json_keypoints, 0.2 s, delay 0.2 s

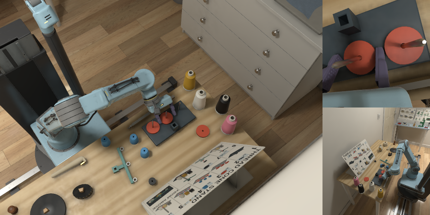R 388 377 31, 65 -7 -76, -11 -99 0, 64. Base. Camera 846 40 1228, -37 28 -88, 61 79 -1
{"arm": {"points": [309.5, 385.0, 121.9, 392.1, 418.3, 31.3, 383.3, 335.1, 31.3]}, "base": [0.0, 0.0, 0.000]}

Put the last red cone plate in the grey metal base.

{"arm": {"points": [322.9, 375.0, 150.0, 405.2, 408.9, 59.3, 397.1, 325.7, 59.4]}, "base": [0.0, -0.1, 0.000]}
